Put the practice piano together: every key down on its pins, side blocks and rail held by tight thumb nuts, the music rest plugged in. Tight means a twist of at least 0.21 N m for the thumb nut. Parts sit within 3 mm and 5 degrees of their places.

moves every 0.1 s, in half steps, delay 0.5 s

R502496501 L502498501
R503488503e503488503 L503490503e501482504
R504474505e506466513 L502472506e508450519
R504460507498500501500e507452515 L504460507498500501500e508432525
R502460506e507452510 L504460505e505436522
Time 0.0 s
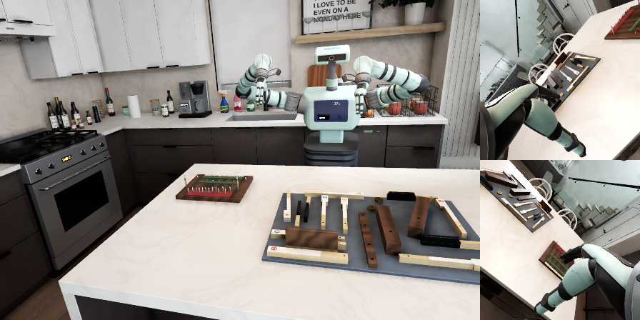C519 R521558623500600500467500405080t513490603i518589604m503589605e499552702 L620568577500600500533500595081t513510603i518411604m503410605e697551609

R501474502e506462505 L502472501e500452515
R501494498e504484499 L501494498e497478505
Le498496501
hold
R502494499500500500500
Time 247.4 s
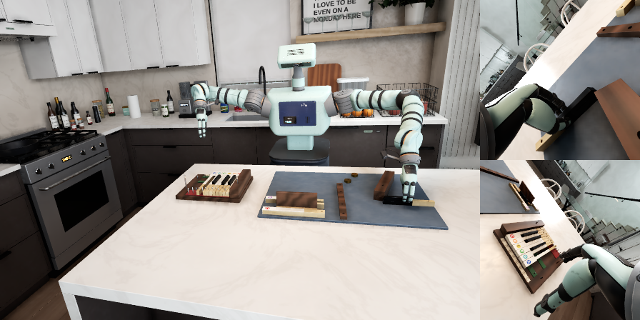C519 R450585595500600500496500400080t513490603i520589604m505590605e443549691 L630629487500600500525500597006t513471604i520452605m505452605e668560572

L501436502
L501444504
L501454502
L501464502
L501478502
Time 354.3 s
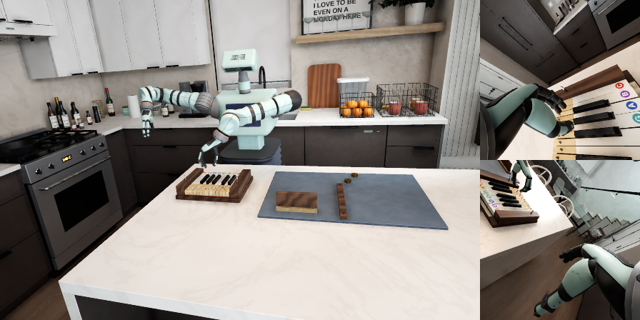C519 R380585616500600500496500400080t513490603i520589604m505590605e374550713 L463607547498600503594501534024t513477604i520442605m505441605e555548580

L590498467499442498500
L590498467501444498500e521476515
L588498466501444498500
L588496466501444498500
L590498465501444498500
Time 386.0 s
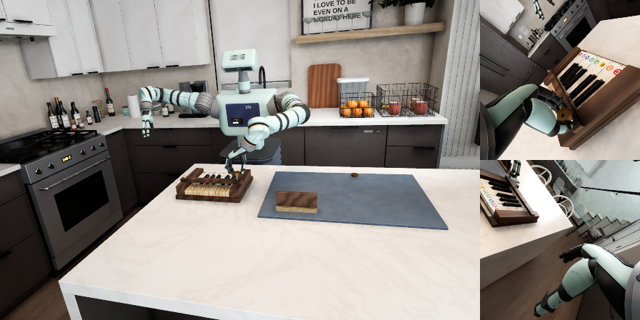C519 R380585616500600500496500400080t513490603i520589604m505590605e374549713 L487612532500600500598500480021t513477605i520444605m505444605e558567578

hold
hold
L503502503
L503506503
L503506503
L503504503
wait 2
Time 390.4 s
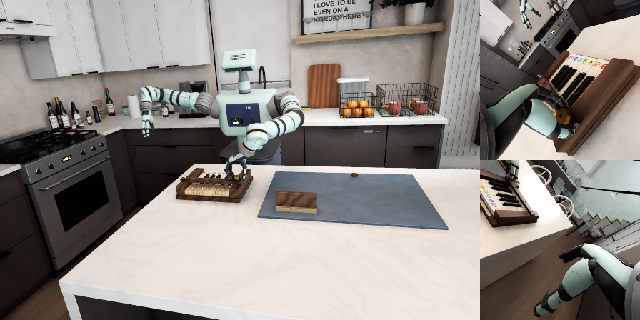C519 R380585616500600500496500400080t513490603i520589604m505590605e374549713 L487616532500600500593500464034t513484605i520438605m505437605e551572578

L600492520501452502500
L605498523501450502500
L604498521502450501500
L602498522502450501500
L602498522502450499500
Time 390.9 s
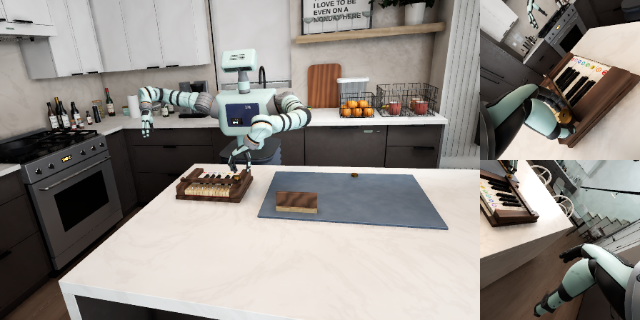C519 R380585616500600500496500400080t513490603i520589604m505590605e374549713 L495609533501600500597499478034t513484605i520437605m505437605e570570580

L601498522502450499500
L600498520502450499500
L600498520501450502500
L602498520500450500500
L600498520502450499500
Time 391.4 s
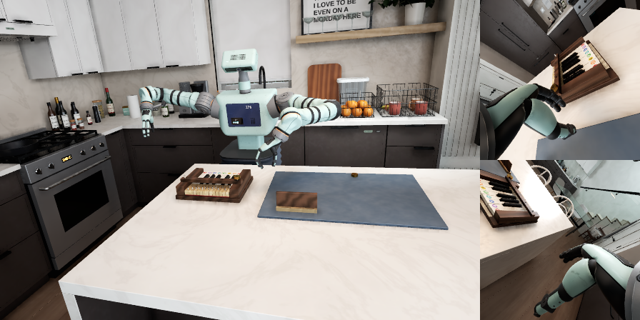C519 R380585616500600500496500400080t513490603i520589604m505590605e374549713 L523608539500600499597500525035t513484605i520437605m505436606e602565594

L600498520502450499500
L600498520502450499500
L600496520500452500500
L600496520500452500500
L600498520502450499500
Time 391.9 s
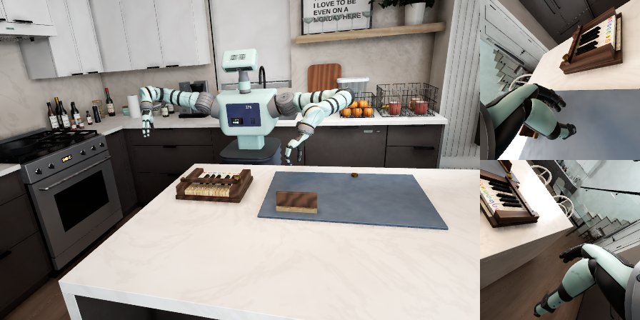C519 R381585616500600500496500400080t513490603i520589604m505590605e374549712 L551608544500600500574501567035t513484605i520437605m505436606e618554615

L600502520501450498500
L598508521499450498500e502476543
L596518520500452500500
L591528519500454500500
L576540517501462498500
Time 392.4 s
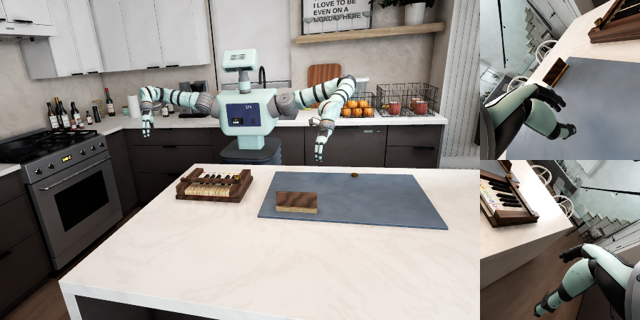C519 R381585616500600500496500400080t513490603i520589604m505590605e374549712 L578608549499600500535500594035t513484605i520437605m505436606e623542633

L556546513501472498500
L533544507499484498500
L516536504499492498500
L503518503
hold
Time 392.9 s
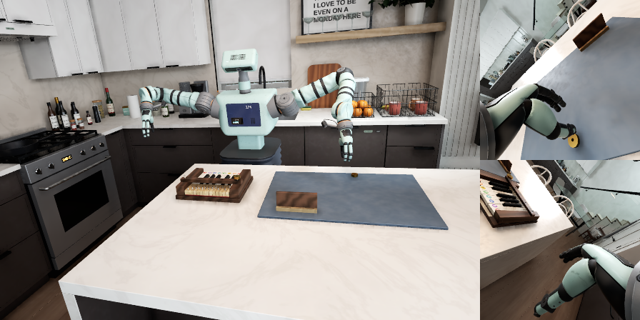C519 R381585616500600500496500400080t513490603i520589604m505590605e374549712 L604614554499600500490500600035t513484605i520437605m505436606e623538640

hold
L501496502
hold
hold
hold
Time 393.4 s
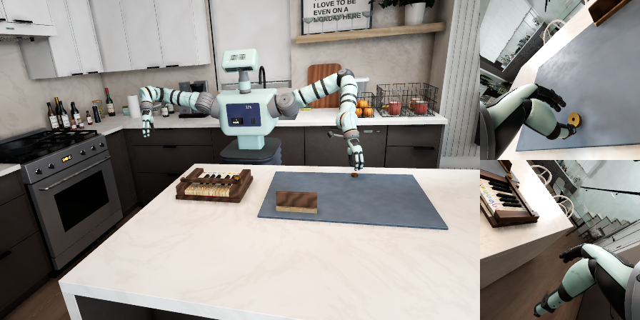C519 R381585616500600500496500400080t513490603i520589604m505590605e374549712 L610623555500600500479500598035t513484605i520437605m505436606e624540638

hold
L499498502
hold
L499496502
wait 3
L502510499
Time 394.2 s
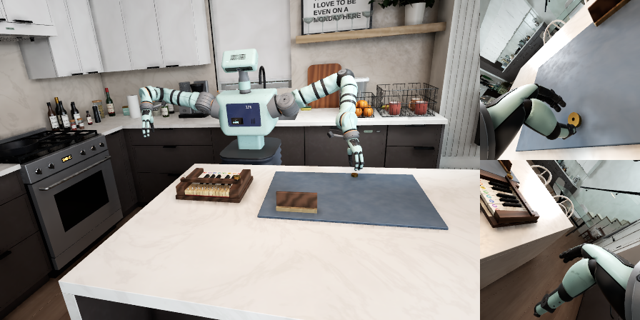C519 R381585616500600500496500400080t513490603i520589604m505590605e374549712 L610623555500600500480500598035t513484605i520437605m505436606e624540638

L502522499
L502526499
L502526499498502501500
L501524502
L501518502500500500500
L501508502
